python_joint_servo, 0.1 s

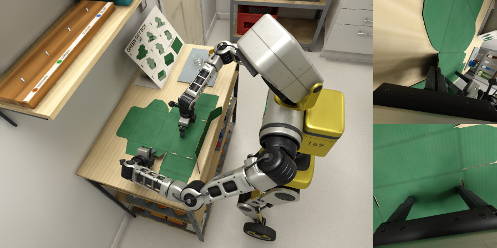R joints 78 20 -99 90 70 -74 75, 464 -47 866, 15 0 -99, -1 -100 0, 110. L joints 53 23 -40 47 92 -83 3, 562 144 884, -2 -74 -67, -2 -67 74, 2. Torso joints 449. Base. Camera 120 564 1892, 28 -50 -82, -94 -31 -13
right.servo_j([1.366, 0.355, -1.735, 1.574, 1.225, -1.297, 1.301])
right.gripper.move(0.110)
left.servo_j([0.931, 0.407, -0.692, 0.816, 1.597, -1.454, 0.059])
left.gripper.move(0.002)
torso.move(0.449)
base.move(0.000, 0.000, 0.000)

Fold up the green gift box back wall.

right.servo_j([1.349, 0.350, -1.744, 1.562, 1.225, -1.281, 1.291])
left.servo_j([0.936, 0.397, -0.696, 0.797, 1.592, -1.447, 0.053])
left.gripper.move(0.000)
torso.move(0.448)
